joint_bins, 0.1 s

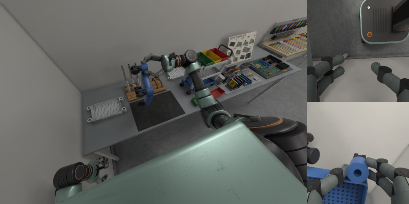R joints 26 27 95 116 -85 -4, 522 -150 458, 5 100 2, 83 -5 55, 23, tips 0 -21 145, 12 19 145, -12 19 145. L joints -35 8 134 16 -95 1, 237 218 76, 3 -16 -99, -99 10 -5, 46, tips 0 32 146, 12 -31 147, -12 -31 147. Torso joints 769. Base. Head -22 55. Camera 120 -28 768, 53 -21 -82, -37 -93 0

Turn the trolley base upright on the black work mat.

123 140 124 139 130 120 16 128 126 130 128 130 129 128 130 129 128 128 128 128 128 128 92 128 128 128 128 128 128 128 128 128 128 128 128 128 128 128
